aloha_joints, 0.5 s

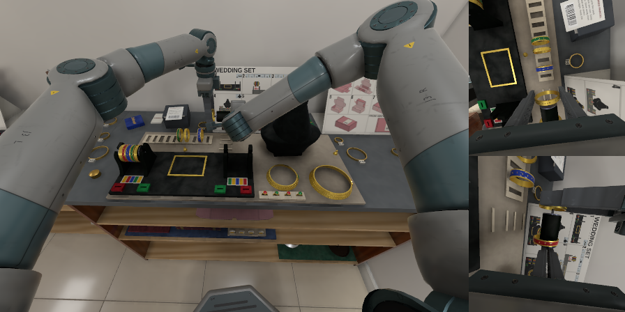R joints 111 16 -127 114 -146 78 35, 740 -89 149, 87 -12 -47, 47 -6 88, 4. L joints 97 4 -94 50 -82 92 -52, 761 22 147, 0 0 -100, 99 -13 0, 62. Torso joints 673. Base. Head -6 46. Camera 137 -8 549, 69 -8 -72, -11 -99 0
[1.700, 0.075, -1.635, 0.872, -1.439, 1.609, -0.906, 0.48, 1.931, 0.283, -2.223, 1.985, -2.547, 1.370, 0.605, 0.03, 0.673, 0.000, 0.000, 0.000, -0.108, 0.799]

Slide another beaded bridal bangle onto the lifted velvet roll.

[1.698, -0.067, -1.632, 0.757, -1.441, 1.611, -0.879, 0.44, 1.931, 0.283, -2.222, 1.985, -2.548, 1.370, 0.606, 0.00, 0.673, 0.000, 0.000, 0.000, -0.108, 0.799]
